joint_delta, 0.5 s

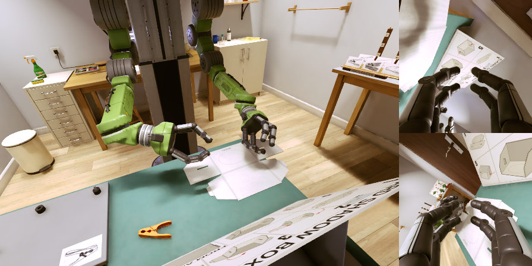R joints 10 -17 84 16 102 -86 73, 598 -51 146, 43 87 -25, 48 -45 -75, 20, tips 18 -18 146, 18 18 146, -18 18 146, -18 -18 146. L joints 3 -41 78 39 116 -29 111, 623 126 107, 93 -35 -9, 28 53 80, 20, tips 18 18 147, 18 -18 147, -18 -18 147, -18 18 147. Torso joints 643. Base. Camera 975 -194 467, -78 27 -56, 37 93 -7

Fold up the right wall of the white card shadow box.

R517673494345335270836501i500500500m500500500r500500500 L500500500501501499500501i500500500m500500500r500500500 B500500500
